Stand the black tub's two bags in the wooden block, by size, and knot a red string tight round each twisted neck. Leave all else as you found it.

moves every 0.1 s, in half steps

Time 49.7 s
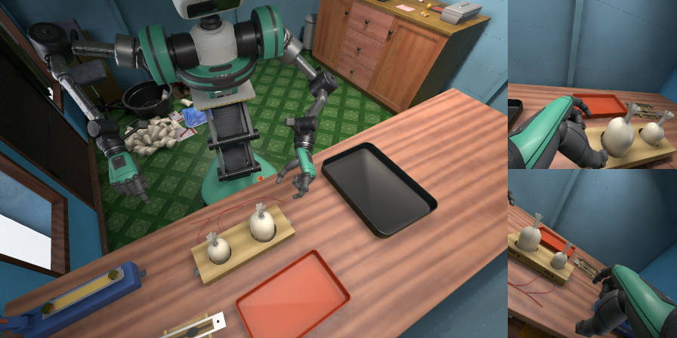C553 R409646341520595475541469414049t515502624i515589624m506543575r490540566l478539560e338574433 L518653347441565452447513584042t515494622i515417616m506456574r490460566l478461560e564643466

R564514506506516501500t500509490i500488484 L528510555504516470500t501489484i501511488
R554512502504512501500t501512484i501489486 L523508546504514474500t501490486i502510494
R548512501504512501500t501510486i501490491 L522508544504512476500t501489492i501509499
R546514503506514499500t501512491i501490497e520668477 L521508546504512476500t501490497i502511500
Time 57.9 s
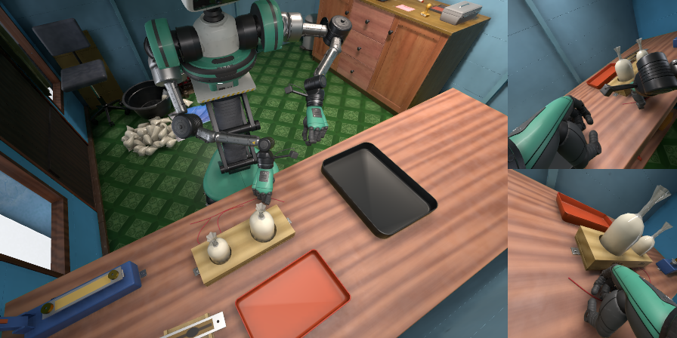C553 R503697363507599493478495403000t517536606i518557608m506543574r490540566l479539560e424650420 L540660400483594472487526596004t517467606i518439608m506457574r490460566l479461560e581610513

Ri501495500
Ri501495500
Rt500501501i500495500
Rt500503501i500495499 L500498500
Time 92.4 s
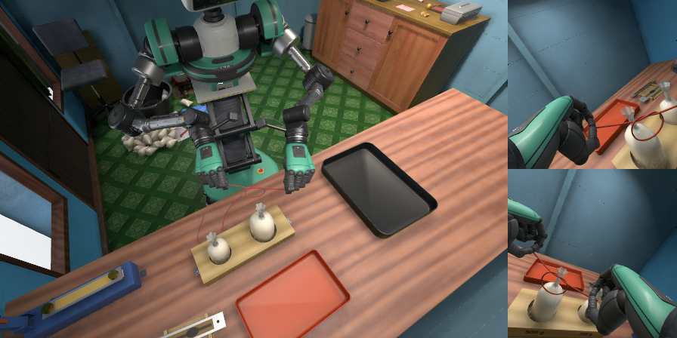C553 R471639339527589462513458410000t518540606i519551608m507545563r490543556l478542551e377631408 L515639334485589456488542590000t518459607i520449609m507455563r490457556l478458551e554628452

hold
R503500494 L505500495
R508502487 L508502487
R516504476 L514504476
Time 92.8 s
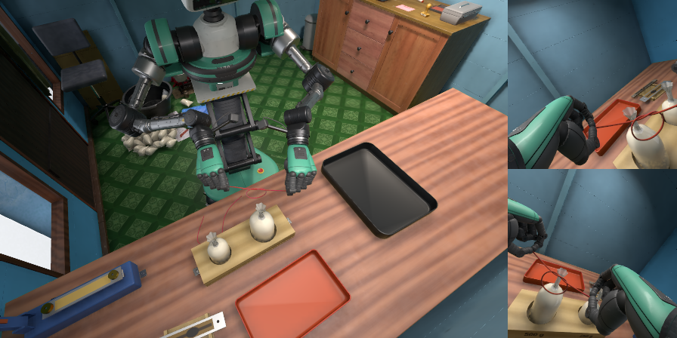C553 R472640338527589462513458410000t518540606i519551608m507545563r490543556l478542551e378631408 L516639332485589456488542590000t518459607i520449609m507455563r490457556l478458551e554628452

R519504468 L519506468
R517504464 L519506464
R514506464 L516506464
R506504462e516492490 L506502462
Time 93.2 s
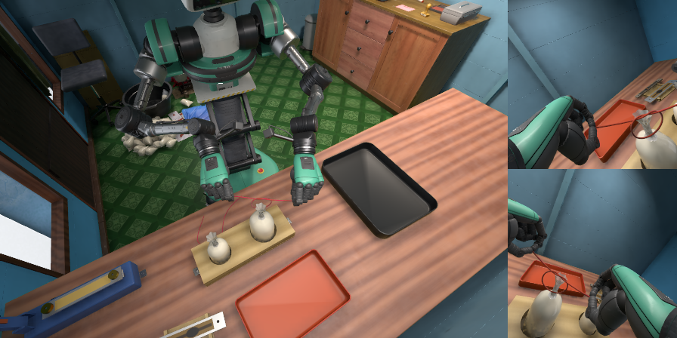C553 R475641330526589463513458410000t518540606i519551608m507545563r490543556l478542551e383631406 L520641324485589457488542590000t518459607i520449609m507455563r490457556l478458551e550626448

R500502462e512490490 L500502462
R496504459e509492493 L496504461
R495508463 L496506461
R496514471 L499512469
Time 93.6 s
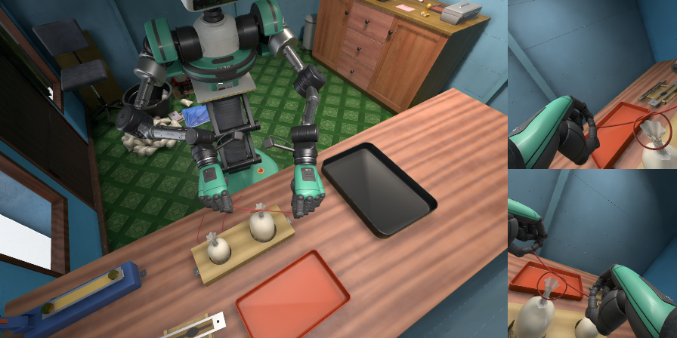C553 R475642322526589462513458410000t518540606i519551608m507545563r490543556l478542551e386629404 L519642316485589457489542590000t518459607i520449609m507455563r490457556l478458551e544622442

R497526481 L501526482
R495534491 L501534490
R496538497 L501538496
R496532499 L500532498
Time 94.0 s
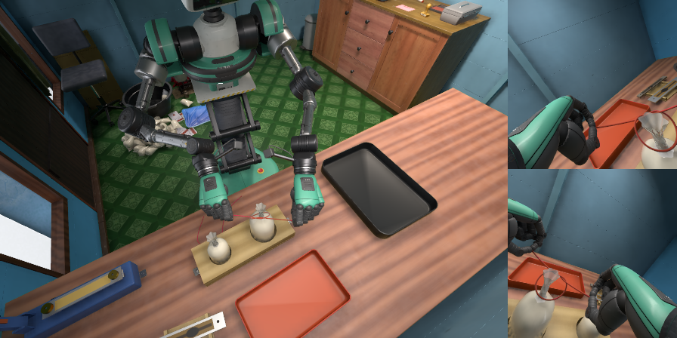C553 R474649320527589462513458410000t518540606i519551608m507545563r490543556l478542551e386631405 L519649314485589457488542590000t518459607i520449609m507455563r490457556l478458551e540623440

R498522500 L502522500
R500510500 L500510500
hold
hold
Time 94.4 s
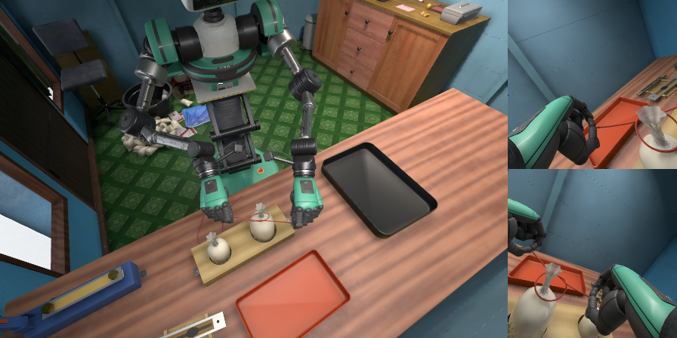C553 R474652320527589462513458410000t518540606i519551608m507545563r490543556l478542551e386633406 L519652314485589456488542590000t518459607i520449609m507455563r490457556l478458551e539624440

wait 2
R493502503t502513492i503488491m500500501l500500501 L506502503t501486491i502513491m500500501r500500501l500500501
R487504506t503518488i504483487 L514504504t502480486i503518486
R480508509i504482486 L521508505t503480485i504518485
R476512513t503518487 L527510506m500500499r500500499l501500500
